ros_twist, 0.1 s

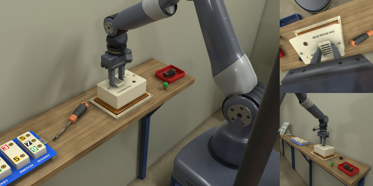R 535 96 99, 0 1 -100, -13 99 1, 35. Base. Camera -242 671 720, 61 -55 -57, -64 -76 4

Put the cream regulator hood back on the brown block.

twist: {linear: {x: 0.000, y: -0.001, z: -0.008}, angular: {x: 0.00, y: 0.00, z: 0.00}}
gripper: {position: 0.000}
cmd_vel: {linear: {x: 0.000, y: 0.000}, angular: {z: 0.00}}
